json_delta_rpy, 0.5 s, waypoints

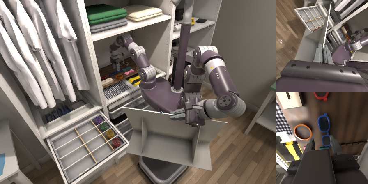R 31 -704 134, 0 -2 -100, 6 -100 2, 53. L 331 279 462, 23 -72 -66, -70 -59 40, 7. Base. Camera 716 549 959, -47 -62 -63, -78 62 -4

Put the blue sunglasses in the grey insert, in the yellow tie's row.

{"right": {"position": {"x": -3.3, "y": 5.4, "z": 4.2}, "rotation": {"roll": -0.3, "pitch": -0.2, "yaw": 0.0}}, "left": {"position": {"x": -4.3, "y": 7.7, "z": 0.0}, "rotation": {"roll": -0.4, "pitch": 0.0, "yaw": 0.0}, "grip": 0.00}, "base": {"forward": 16.5, "left": -23.7, "turn_left": 0.1}}
